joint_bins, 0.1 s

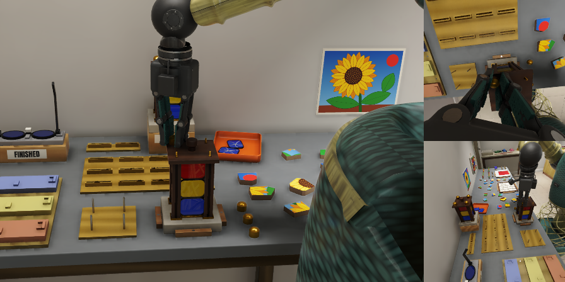R joints 131 0 66 96 133 68 104, 587 256 974, -1 0 -100, -43 -90 0, 17. Torso joints 482. Base. Camera -481 383 1426, 90 -17 -40, -17 -98 3

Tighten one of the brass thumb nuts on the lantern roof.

131 127 125 128 132 125 144 16 128 128 128 128
